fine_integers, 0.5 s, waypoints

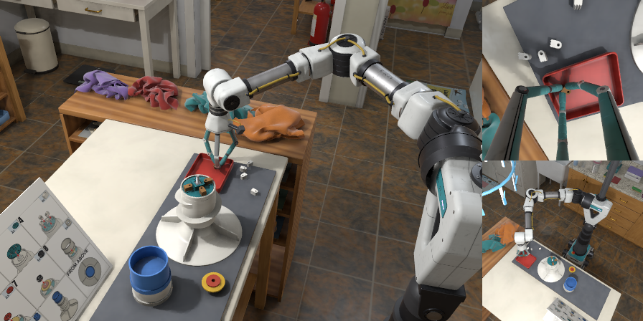R 618 -387 31, -1 -1 -100, 80 60 -1, 8, tips 0 -7 198, 11 6 198, -10 5 198. Base. Camera 322 717 979, 15 -76 -63, -97 -23 4
61769,-38700,3124,-14069,-28057,123,781,0,-732,19794,1080,616,19829,-978,539,19846,0,0,0

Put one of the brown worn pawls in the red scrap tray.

61797,-38655,2797,-14080,-28080,-8,0,0,-597,19759,-519,416,19229,620,296,19251,1,2,0
